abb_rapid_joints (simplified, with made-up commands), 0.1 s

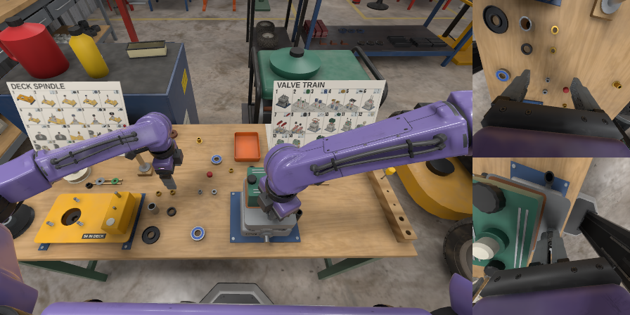R joints 130 30 50 132 -54 -65 -16, 336 -91 190, 0 0 -100, -88 -47 0, 10. L joints 79 53 90 105 -68 -100 -5, 486 212 132, 0 0 -100, 100 2 0, 80. Torso joints 808. Base. Camera 123 1 715, 60 1 -80, 1 -100 0
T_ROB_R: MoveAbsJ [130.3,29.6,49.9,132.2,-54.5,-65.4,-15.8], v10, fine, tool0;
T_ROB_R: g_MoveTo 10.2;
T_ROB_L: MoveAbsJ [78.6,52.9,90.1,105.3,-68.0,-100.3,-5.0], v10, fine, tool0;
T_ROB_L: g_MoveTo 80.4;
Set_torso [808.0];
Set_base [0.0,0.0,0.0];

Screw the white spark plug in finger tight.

T_ROB_R: MoveAbsJ [137.2,23.9,44.3,132.1,-50.5,-57.0,17.2], v300, fine, tool0;
T_ROB_R: g_MoveTo 0.3;
T_ROB_L: MoveAbsJ [78.6,52.9,90.1,105.2,-67.9,-100.3,-5.1], v10, fine, tool0;
Set_base [0.1,0.1,0.0];
